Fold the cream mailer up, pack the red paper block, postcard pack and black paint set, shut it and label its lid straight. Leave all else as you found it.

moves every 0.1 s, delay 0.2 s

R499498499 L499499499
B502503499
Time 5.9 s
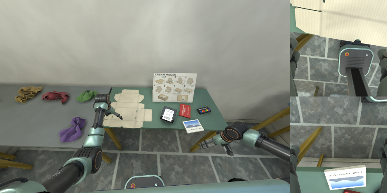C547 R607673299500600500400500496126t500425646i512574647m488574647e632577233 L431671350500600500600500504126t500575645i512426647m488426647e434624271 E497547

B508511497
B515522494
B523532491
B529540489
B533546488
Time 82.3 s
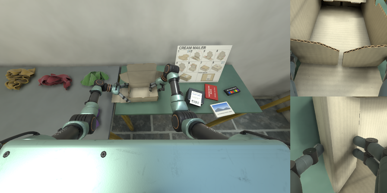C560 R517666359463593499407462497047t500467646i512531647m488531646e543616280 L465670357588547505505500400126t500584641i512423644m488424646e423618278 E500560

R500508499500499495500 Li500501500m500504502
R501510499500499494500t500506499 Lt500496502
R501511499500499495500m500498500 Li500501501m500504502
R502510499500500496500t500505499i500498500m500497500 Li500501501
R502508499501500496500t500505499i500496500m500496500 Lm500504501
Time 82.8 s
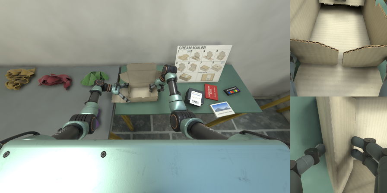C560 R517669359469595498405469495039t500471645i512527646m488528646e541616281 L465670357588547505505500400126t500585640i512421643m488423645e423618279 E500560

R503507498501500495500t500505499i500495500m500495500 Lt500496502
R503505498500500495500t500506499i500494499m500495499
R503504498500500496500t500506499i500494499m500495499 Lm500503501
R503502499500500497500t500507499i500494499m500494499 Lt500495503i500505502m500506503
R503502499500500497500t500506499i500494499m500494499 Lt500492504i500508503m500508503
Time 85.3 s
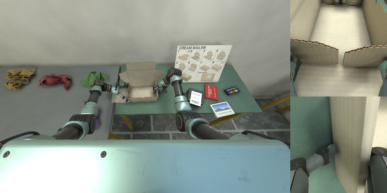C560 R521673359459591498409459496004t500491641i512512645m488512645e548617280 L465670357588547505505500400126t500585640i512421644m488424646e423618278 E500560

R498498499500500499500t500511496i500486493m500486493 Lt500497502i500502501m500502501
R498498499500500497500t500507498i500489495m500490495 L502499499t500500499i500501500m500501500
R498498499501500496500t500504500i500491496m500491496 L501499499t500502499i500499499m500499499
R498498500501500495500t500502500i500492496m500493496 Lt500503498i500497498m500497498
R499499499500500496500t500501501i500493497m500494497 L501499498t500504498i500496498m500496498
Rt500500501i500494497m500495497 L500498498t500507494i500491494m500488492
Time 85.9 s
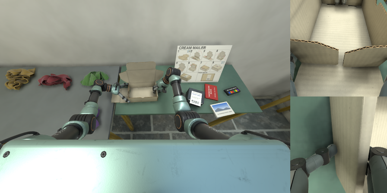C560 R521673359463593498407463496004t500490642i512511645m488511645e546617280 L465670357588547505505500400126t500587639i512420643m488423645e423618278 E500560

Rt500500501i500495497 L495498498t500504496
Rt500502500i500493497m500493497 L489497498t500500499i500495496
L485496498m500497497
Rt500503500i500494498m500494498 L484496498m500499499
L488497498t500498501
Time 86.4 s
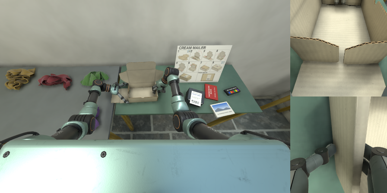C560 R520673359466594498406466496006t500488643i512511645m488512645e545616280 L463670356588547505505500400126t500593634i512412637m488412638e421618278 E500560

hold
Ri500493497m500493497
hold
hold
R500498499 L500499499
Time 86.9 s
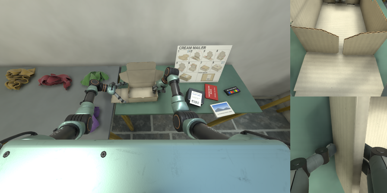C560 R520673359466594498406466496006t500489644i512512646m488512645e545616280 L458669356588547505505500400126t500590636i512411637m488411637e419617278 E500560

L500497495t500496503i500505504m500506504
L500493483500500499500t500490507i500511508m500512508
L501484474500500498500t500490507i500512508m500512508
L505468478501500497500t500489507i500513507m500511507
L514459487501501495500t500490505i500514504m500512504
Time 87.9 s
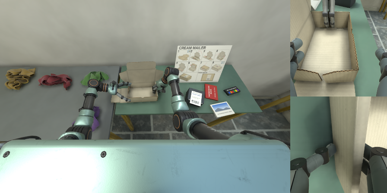C560 R520673359466594498406466496006t500488644i512511645m488511645e545616281 L470652348592538505504502400118t500570646i512435647m488435647e421624265 E500560

L551499505505501491500t500490500i500510500m500510500
R500499499 L551500506505501492500t500490500i500505500m500505500
L546502507504501494500t500491500i500504500m500505500
L540503509502500496500t500491500
L533504510t500501500i500503500m500503500
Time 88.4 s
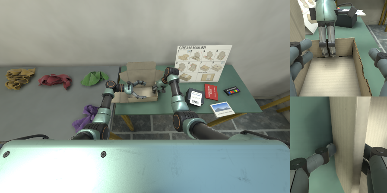C560 R520673359466594498406466496006t500488644i512511645m488511645e545616280 L498651351598521505503511401092t500559646i512450647m488449647e439624269 E500560

L528505510t500503500i500501500m500501500
L522504508t500497500
L512502503i500503500m500503500
Lt500497500i500499500m500499500
Lt500498500i500499500m500499500
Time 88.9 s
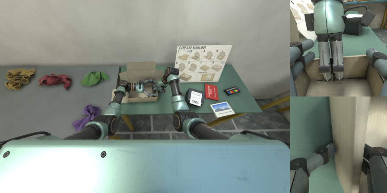C560 R520673359466594498406466496006t500488644i512511645m488511645e545616280 L516654356598517505503512401085t500555646i512452646m488452646e449618278 E500560

Li500499500
hold
hold
L501500501500500502500
L503503504500500505500
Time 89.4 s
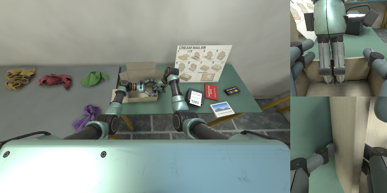C560 R520673359466594498406466496006t500488644i512511645m488511645e545616280 L517654356598517505503512401080t500550646i512452646m488452646e450618278 E500560

L503509504500500505500
L501516501
L499514499t500499500
Lt500498500
Rt500505498 Lt500498500
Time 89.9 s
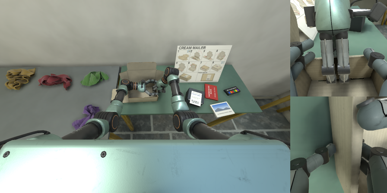C560 R520673359466594498406466496006t500488644i512511645m488511645e545616281 L518657358598521505502512401081t500551646i512452646m488452646e450616282 E500560

hold
Lt500497500
Rt500504499i500495498m500495498
R500499500500500501500t500502499i500498499m500498499
R500499499500500502500t500499500i500501500m500501500 Lm500500501
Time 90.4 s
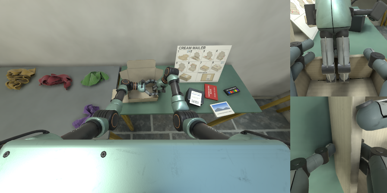C560 R520673360466594498406466495006t500487644i512510645m488511645e545616282 L518657359598521504502511401081t500551645i512452646m488452646e450615284 E500560

R500498499500500503500t500498500i500502500m500502500 Lt500496501
R500498500t500497500i500503500m500503500
R500495500499500502500t500496500i500504500m500504500
R501490500499500501500t500490500i500511501m500510501 Lm500501500
R501483501500500498500t500490500m500510501 Lt500496500
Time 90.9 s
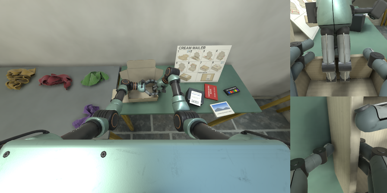C560 R520672360463593499407463495012t500483645i512513645m488513645e546616282 L518657359598521504502511401081t500550646i512452646m488451647e450615284 E500560

R501476501500500495500t500493501i500508501m500508501
R501474501500500494500i500504500m500505500
R502475501500500495500 Lm500502500
R505481501500500497500i500502500 L499512499
R509491501
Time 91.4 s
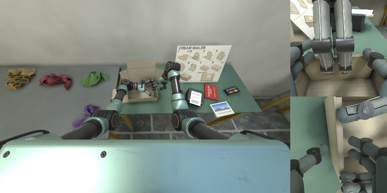C560 R521661360469595499405469495033t500474646i512524646m488524646e544616282 L518657359598521504502511401080t500549645i512452647m488451647e450615284 E500560

R512498502
R512500502
R508501501
hold
hold
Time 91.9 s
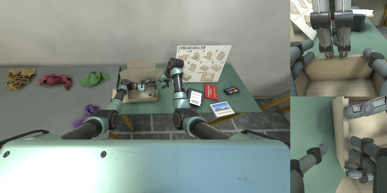C560 R526657360471596499404471495034t500473646i512525646m488525646e545615284 L518657359598521504502511401081t500550645i512452646m488452646e450615284 E500560

Lt500495500m500502500
hold
R501501501
R501501502 Lt500495501
R501501502 Lm500503501
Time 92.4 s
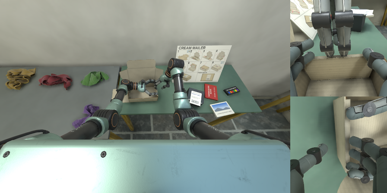C560 R526657360471596499404471495034t500473646i512525646m488525646e546615283 L518657359598521504502511401080t500549645i512452646m488451646e450615284 E500560

Lt500496501
Lm500504501
hold
R501501501 L499510498
R501504502500499500500 L499507499m500505500
R501507503 L500503500502499502500
R501509502 L500498500
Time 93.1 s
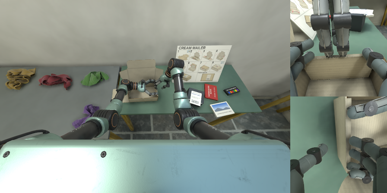C560 R526658361471596498404471495034t500473646i512525646m488525646e546615284 L518657359598521505502511401080t500549646i512452647m488451647e450615284 E500560

R501512500m500500501 L497492497
R501516499500500499500 L488486491t500498500
R502519498 L474485487t500502499m500498500
R502519498i500498502 L459488489t500503499
Rm500498502 L450491493m500497500
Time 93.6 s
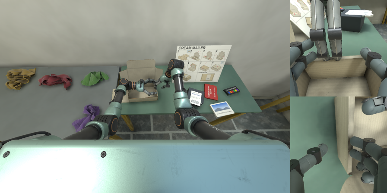C560 R526659362469595499405469493036t500473646i512527645m488526645e546615284 L514653357597523506503513401075t500545646i512452646m488455647e450618279 E500560

L448494497t500502500
R501514498i500496502m500497502 L448495498
R500505498i500496503 L456496499
R499496498m500497502 L468497499
R499492498 L484498499
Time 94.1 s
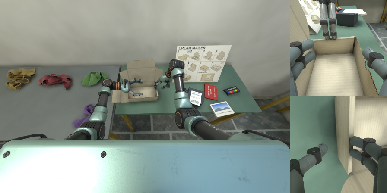C560 R526660362469595499405469493036t500473646i512527646m488526646e547615285 L487648354597523506503513401079t500549645i512452646m488452647e434623272 E500560

R499490498
Ri500500499m500500499 L501498497
R500497497i500501499m500501499
Ri500502499
hold
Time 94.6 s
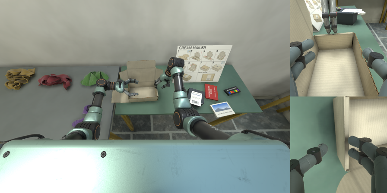C560 R526656360471596498404471494033t500473646i512523648m488524647e545615283 L481648352597523506503513401080t500549646i512452646m488452647e428623270 E500560

hold
hold
R500498498 L501500499
hold
hold
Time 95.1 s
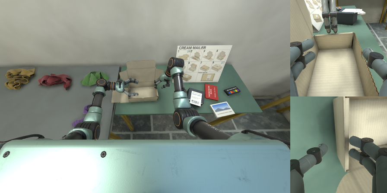C560 R525656360471596498404471494034t500473646i512525647m488525647e545615283 L481648352597523506503513401080t500549646i512452646m488452647e428623270 E500560

hold
R496495495496509504500 L492498500508503504500t500494500i500506500m500505500
R492490491492518508500 L482497500517505508500t500488500i500512500m500511500
R490489489491521509500 L478496500520507510500i500512500m500511500
R489490489491521509500 L478497500520508511500t500490500i500512500m500512500
R489492489489521509500 L477498501521508511500t500497500i500503500m500503500
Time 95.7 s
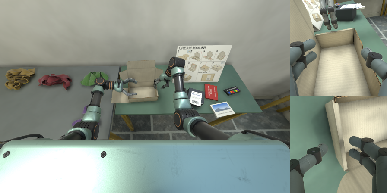C560 R523654358465594497407466509034t500473646i512525647m488525647e546615282 L477647353596528505498525403070t500544646i512457647m488457647e425622270 E500560

R490493489488520509500 L476501501521508511500t500485497i500512498m500512498
R490495489487521509500 L475504501521510511500t500498500i500501500m500502500
R491497489487521509500 L475506500520511511500t500486497i500511498m500512498
R491497488486520509500 L473507500520512512500t500503501i500498501m500499500
R491498487485520509500 L472508499520513512500m500498500
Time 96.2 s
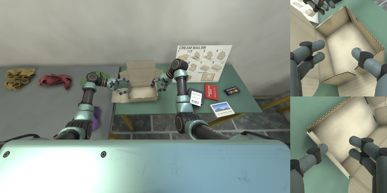C560 R517650353449586495426458552034t500474646i512525647m488525647e548618278 L464648354589545504475558423041t500529644i512471646m488470646e418620271 E500560

R491499488484519509500 L470511500520513512500
R491501488483519509500 L469513500520514512500
R492503488482518509500 L468516499519516512500
R493505488482517509500 L468519499519517513500
R493507488481517509500 L470518499517516512500
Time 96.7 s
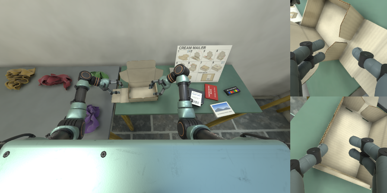C560 R511649347433574495459469585034t500474646i512525647m488525647e551622272 L447655354578562505445572459045t500531645i512469647m488469646e411618272 E500560

R493510488480517509500 L475516499514513510500
R493516490485512506500 L486509499508507505500
R492522493491507504500 L496502499502503502500
R492524496496504502500
R493522498
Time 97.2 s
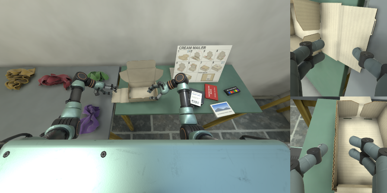C560 R507655341421561494490497599034t500474646i512525647m488525647e553625265 L433664354567574505426568494045t500532645i512469647m488469646e407616273 E500560

R496513499
hold
R501499499
hold
hold
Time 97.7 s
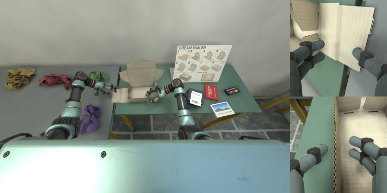C560 R503664341419559494493500600034t500474646i512525647m488525647e551625264 L433664355567574504426567495045t500532645i512469647m488469646e407615273 E500560

hold
Rt500506500i500493500m500494500
hold
Rt500506500m500494500
Rt500506500i500493500m500494500
Rt500506500i500493500m500494500
Rt500506500i500493500m500494500
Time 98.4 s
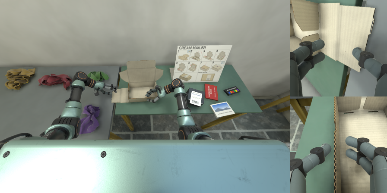C560 R503664340420559494493500600022t500480646i512519647m488519647e551625264 L433664355567574504426567495045t500532645i512469647m488469646e407615274 E500560

Rt500506499i500493499m500494499
Rt500506499i500493499m500494499
Rt500505500i500494500m500494500
Rt500504500i500495500
Rt500504500i500496500m500495500
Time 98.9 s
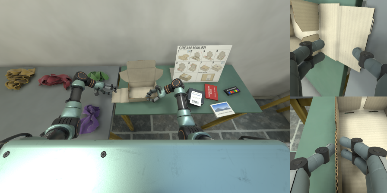C560 R504664340420559494493500600004t500488645i512509647m488510646e551625264 L433664355567574504426567495045t500532645i512469647m488469646e407615274 E500560

Rt500504498i500496498m500497498
Rt500514493i500489494m500490495
Rt500522487i500482490m500484491
R503499500t500524486i500481490m500482491
R508499502
R510500502
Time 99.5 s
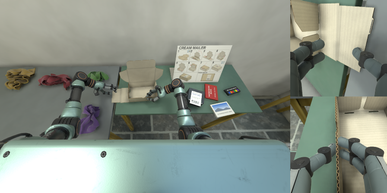C560 R504664340420559494493500600000t500491645i512505646m488507646e551625264 L433664355567574504426567495045t500532645i512469647m488469646e407615273 E500560

R509501502m500482491
R505501501
hold
R502501499500500500500
L501499499
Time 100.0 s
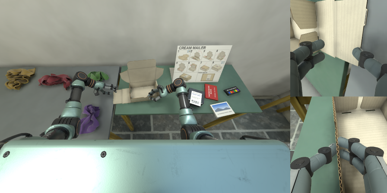C560 R507664342419559494493500600000t500492645i512505646m488507646e554625266 L433664355567574504426567495045t500532645i512469647m488469646e407615274 E500560

hold
R501501499 L501502497501499500500
L500507494501497500500
L499511492500495500500
L498512491500495500500
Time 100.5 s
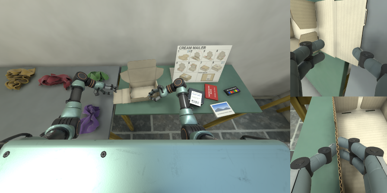C560 R507664342419559494493500600000t500492645i512505646m488507646e554625266 L433664354567574505426567495045t500532645i512469647m488469646e407616273 E500560

L501509493500497500500
L506504498
L510500501
L512499501
L510495500
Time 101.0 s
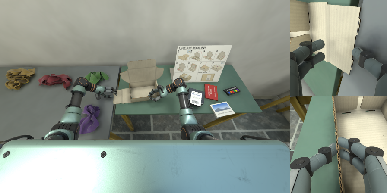C560 R507664342419559494493500600000t500492645i512505646m488507646e554625266 L433670352566574509427567490045t500531645i512469647m488469646e407618268 E500560

L508488499
L508481500
L510476500
L515474501t500494500
L519475501t500492500
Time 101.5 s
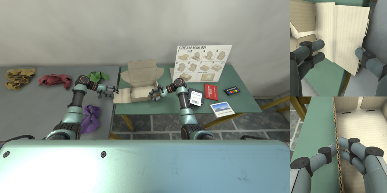C560 R508664342419559494493500600000t500492644i512505646m488507646e555625266 L437665352566575509426566490050t500537646i512469647m488469646e408619267 E500560

L515477501
L502479499t500492499
L487487498t500499500
L479502496t500502500
L477516496
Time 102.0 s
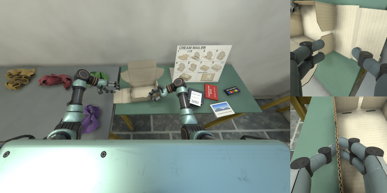C560 R507664342419559494493500600000t500492644i512505646m488507646e554625266 L441653353566575509426567490044t500530646i512469647m488469646e408619268 E500560

L479527496500500499500
L485532497501500497500
L493530498501500495500
L499520499501499495500
L501509499
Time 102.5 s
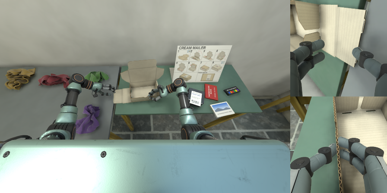C560 R507664342419559494493500600000t500492644i512505646m488507646e554625266 L431663351568573509428569490045t500532646i512469647m488469646e403617267 E500560

hold
L501499499
hold
L502500501500501499500
L505503503500501497500
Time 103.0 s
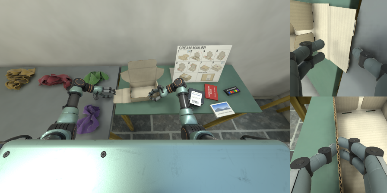C560 R507664342419559494493500600000t500492644i512505646m488507646e554625266 L430668351571569510431572490045t500532646i512469647m488469646e404617267 E500560

L508504503501501497500
L510502502
L509496500t500502500
L508489500
L509482500
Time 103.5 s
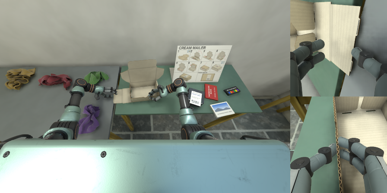C560 R507664342419559494493500600000t500492644i512505646m488507646e554625266 L433670352574567510434574492044t500530645i512469647m488469646e406617270 E500560

L512478500
L517478501t500497500
L522480501t500495500
L528480502t500493500
L534481502t500491500
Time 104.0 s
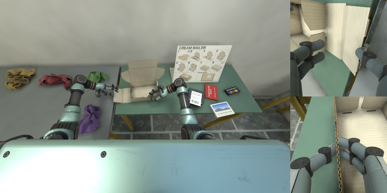C560 R508664342419559494493500600000t500492644i512505646m488507646e555625266 L438661353573568510433573492051t500538646i512469647m488469646e406618269 E500560

L538483502t500491500
L538486503t500495500
L535485504t500501500
L534485504t500503500
L533489503
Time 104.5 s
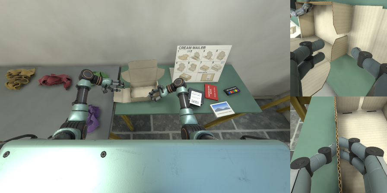C560 R507664342419559494493500600000t500492644i512505646m488506646e554625266 L453651355573568510433574492042t500529645i512469647m488469646e415620270 E500560

L530496502
L522499502
L509500501
hold
hold
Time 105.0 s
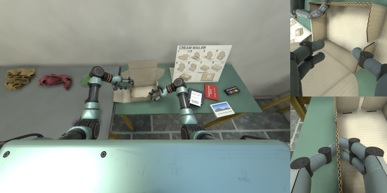C560 R507664342419559495493500600000t500492644i512506646m488506646e554625266 L469647357574567510433574492045t500531645i512469647m488469646e427622273 E500560

L492498498500500499500
L479497496500500498500
L465499494500500497500
L455503493501500495500
L450508492501500495500
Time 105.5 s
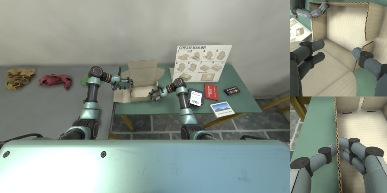C560 R507664342419559495493500600000t500492644i512506646m488506646e554625266 L466647356575566510435575492045t500531645i512469647m488469646e423621272 E500560

L448511492501500495500
L450515492
L451518493
L463523494500500502500
L482528496499500503500
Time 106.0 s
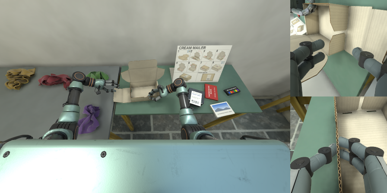C560 R507664342419559495493500600000t500492644i512506646m488506646e555625266 L440652353580560510441580493045t500532645i512469647m488469646e404617268 E500560

L496523498499500503500
L501510499
hold
hold
L506505502500501503500
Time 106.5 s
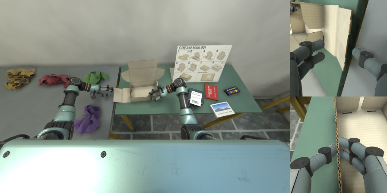C560 R507664342419559494493500600000t500492644i512506646m488506646e554625266 L429663352578562510439578492045t500532645i512469647m488469646e401615269 E500560

Rt500522488i500480490 L513511504500502505500
L518511504500501505500
L521508504500501504500
L523501503
L523493502500500500500
